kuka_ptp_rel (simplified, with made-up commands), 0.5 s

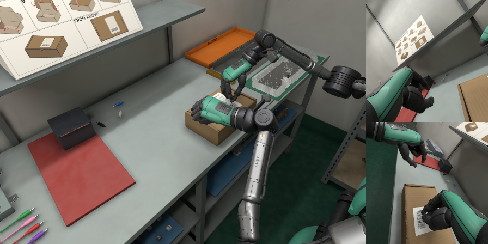R joints 80 24 -42 83 73 -86 -8, 608 -46 917, -11 8 -99, 59 81 0, 0, tips 15 43 123, 22 52 126, 4 50 125, -13 52 121, -28 54 109. L joints 58 38 -44 126 -7 -86 63, 611 145 953, 63 7 -77, -75 -20 -63, 10, tips 15 -29 124, 15 -64 125, 6 -44 74, -10 -40 66, -22 -39 59. Torso joints 145. Base. Camera 234 606 1470, 52 -53 -67, -74 -67 -3

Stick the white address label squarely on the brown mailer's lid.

R: PTP_REL {A1 2.35, A2 7.14, A3 6.09, A4 -2.89, A5 5.77, A6 -6.60, A7 -7.48}
R: GRIP(39.7)
R: SET_thumb({thumb_x -0.4, thumb_y -19.8, thumb_z 0.8})
R: SET_index({index_x -0.3, index_y 20.5, index_z 0.2})
R: SET_middle({middle_x 0.0, middle_y 20.4, middle_z 0.0})
R: SET_ring({ring_x -0.1, ring_y 19.5, ring_z -0.7})
R: SET_little({little_x 0.5, little_y 19.6, little_z -0.5})
L: PTP_REL {A1 -0.89, A2 4.64, A3 5.22, A4 1.56, A5 5.39, A6 2.11, A7 -1.75}
L: GRIP(24.5)
L: SET_thumb({thumb_x 0.8, thumb_y 4.9, thumb_z 0.0})
L: SET_index({index_x 0.6, index_y -5.4, index_z 0.0})
